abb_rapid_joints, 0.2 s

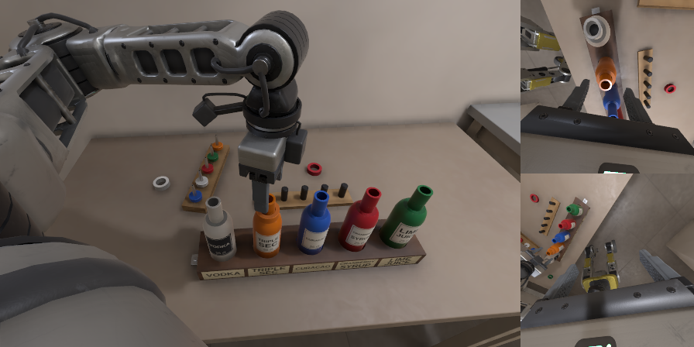R joints 158 26 -125 82 -34 104 -137, 371 -159 1302, 0 0 -100, 0 -100 0, 110. L joints 85 57 -77 130 -87 98 -1, 331 194 996, 0 0 -100, 96 28 0, 62. Torso joints 422. Base. Head 36 45. Camera 106 48 1297, 57 42 -71, 59 -81 0
T_ROB_R: MoveAbsJ [158.2,26.3,-125.0,81.8,-33.8,103.9,-136.8], vmax, fine, tool0;
T_ROB_R: g_MoveTo 110.0;
T_ROB_L: MoveAbsJ [84.7,57.0,-77.4,130.1,-87.1,98.0,-0.9], vmax, fine, tool0;
T_ROB_L: g_MoveTo 62.1;
Set_torso [421.7];
Set_base [0.0,0.0,0.0];
Set_head [36.1,45.0];

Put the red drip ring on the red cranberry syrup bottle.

T_ROB_R: MoveAbsJ [158.1,26.2,-125.0,81.7,-33.8,103.9,-136.9], vmax, fine, tool0;
T_ROB_L: MoveAbsJ [86.2,55.9,-75.8,124.7,-85.3,99.2,-1.4], vmax, fine, tool0;
Set_head [35.9,44.9];
